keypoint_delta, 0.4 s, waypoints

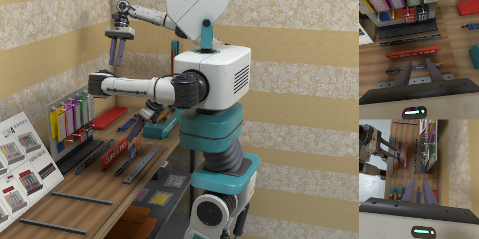R -294 457 2001, -16 91 -38, -92 0 39, 26. L -194 707 1731, -52 84 17, 29 -1 96, 48. Base. Camera 1623, 0 34 94, 100 -1 0

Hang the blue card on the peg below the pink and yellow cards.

R500501501 L523520491500500499500499499 B500500500
